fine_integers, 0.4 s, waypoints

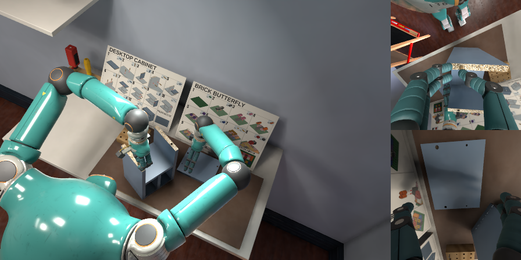R 539 -204 97, 0 0 -100, -100 2 0, 126, tips 0 -88 138, 12 86 139, -12 85 140. L 295 -59 300, -1 -5 -100, 47 88 -4, 10, tips 0 13 144, 12 -14 147, -12 -14 147. Base. Camera -187 -340 1284, 58 13 -80, 39 -91 13
53887,-20365,9722,22007,-22386,5,12610,0,-8758,13809,1151,8630,13939,-1152,8543,13958,29465,-5937,30043,7558,30454,-739,1019,0,1303,14363,1151,-1446,14663,-1152,-1405,14671,0,0,0

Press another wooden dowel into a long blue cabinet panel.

53957,-20452,9758,22019,-22439,-11,12610,0,-8698,13843,1151,8560,13927,-1152,8579,13939,29470,-6046,27803,7641,30584,-720,1530,0,1785,14743,1152,-1434,14667,-1151,-1306,14608,7,16,-2
